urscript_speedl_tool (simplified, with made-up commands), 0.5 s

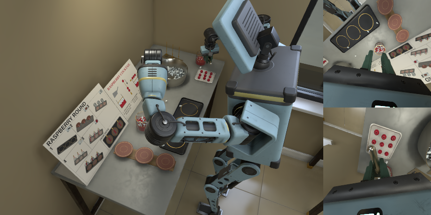R 329 979 1333, 11 99 12, -98 13 -14, 15. L -27 783 801, 0 100 0, -94 0 -35, 25. Base. Camera 1970, 1 74 68, 100 -1 0

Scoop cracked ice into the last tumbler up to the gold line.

right: speedl(in_tool([-0.024, -0.003, -0.030, -0.01, 0.43, -0.06]), a=5)
right: rq_move(255)
left: speedl(in_tool([0.000, 0.000, 0.000, 0.00, 0.00, 0.00]), a=5)
left: rq_move(198)
set_base([0.000, 0.000, 0.000])
